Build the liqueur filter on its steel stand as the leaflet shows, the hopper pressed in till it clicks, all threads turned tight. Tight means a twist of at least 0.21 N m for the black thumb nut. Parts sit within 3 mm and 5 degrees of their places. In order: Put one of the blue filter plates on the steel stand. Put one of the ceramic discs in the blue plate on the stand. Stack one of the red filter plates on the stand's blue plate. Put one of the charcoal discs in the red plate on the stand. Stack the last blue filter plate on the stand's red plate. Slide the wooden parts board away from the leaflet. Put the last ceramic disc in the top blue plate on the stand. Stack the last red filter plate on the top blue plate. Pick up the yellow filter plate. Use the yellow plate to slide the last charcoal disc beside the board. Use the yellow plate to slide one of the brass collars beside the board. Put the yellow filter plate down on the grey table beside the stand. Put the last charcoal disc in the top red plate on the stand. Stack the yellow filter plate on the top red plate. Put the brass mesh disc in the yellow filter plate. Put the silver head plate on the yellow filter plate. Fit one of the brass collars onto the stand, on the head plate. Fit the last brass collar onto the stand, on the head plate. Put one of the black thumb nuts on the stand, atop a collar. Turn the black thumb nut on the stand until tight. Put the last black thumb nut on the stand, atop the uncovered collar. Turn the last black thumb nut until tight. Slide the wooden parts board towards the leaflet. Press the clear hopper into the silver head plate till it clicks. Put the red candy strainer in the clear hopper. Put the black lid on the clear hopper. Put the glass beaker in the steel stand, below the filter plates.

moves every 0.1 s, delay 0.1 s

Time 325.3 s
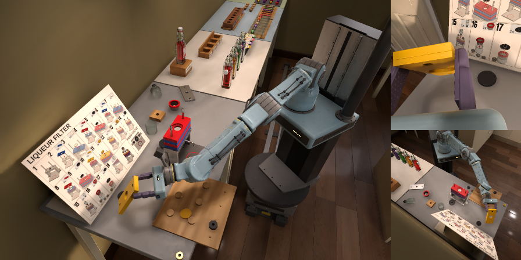C545 R449677371402504481481500598055e561651428

hold
hold
hold
R499500501
hold
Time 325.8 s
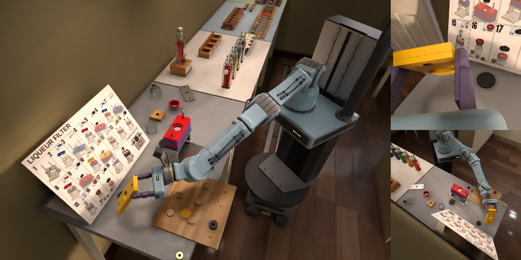C545 R449677371402504481481500598055e560651429

R500500501
hold
hold
hold
R494500508
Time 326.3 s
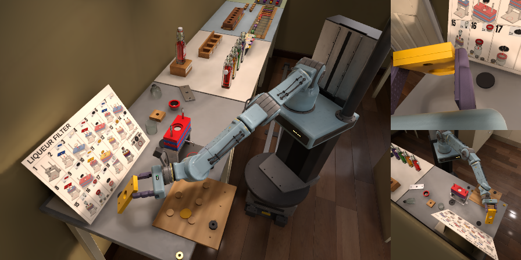C545 R449677371402504481481500598055e560651429

R487501516
R479503525
R476506528
R483511521
